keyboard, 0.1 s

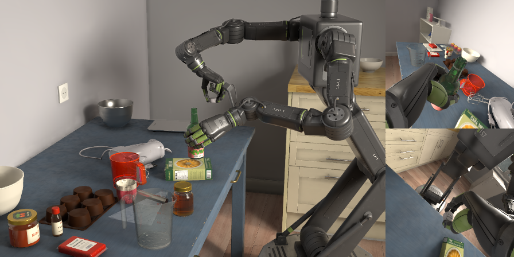R 78 513 2065, 1 100 0, 100 -1 -5, 19, tips 15 27 125, 24 61 125, 6 62 125, -10 43 56, -22 42 51. L -11 557 1720, -73 58 37, 50 8 86, 32, tips 19 -19 124, 24 -62 125, 4 -68 126, -12 -72 121, -28 -67 109. Camera 753, 0 29 96, 100 1 0

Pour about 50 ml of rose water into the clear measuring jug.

R> x15 L> d4 f3 w23 i1 e1 x15
